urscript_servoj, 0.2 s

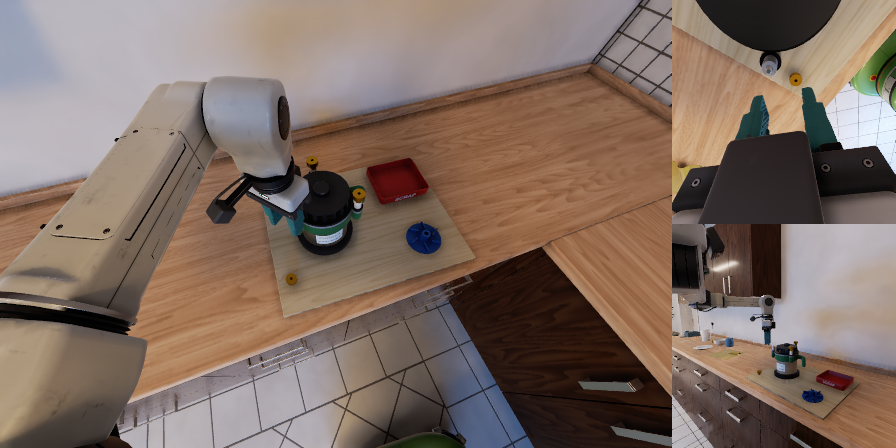R joints -74 81 91 93 -81 -89 25, 770 207 202, 0 0 -100, -70 -71 0, 38. Torso joints 589. Base. Head -14 59. Camera 508 178 601, 50 -13 -86, -25 -97 0
servoj([-1.2900, 1.4161, 1.5958, 1.6252, -1.4110, -1.5511, 0.4420])
rq_move(153)
set_torso([0.589])
set_base([0.000, 0.000, 0.0000])
set_head([-0.2496, 1.0258])

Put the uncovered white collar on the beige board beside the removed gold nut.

servoj([-1.2116, 1.4166, 1.5890, 1.5510, -1.4146, -1.5460, 0.6309])
set_head([-0.2481, 1.0250])
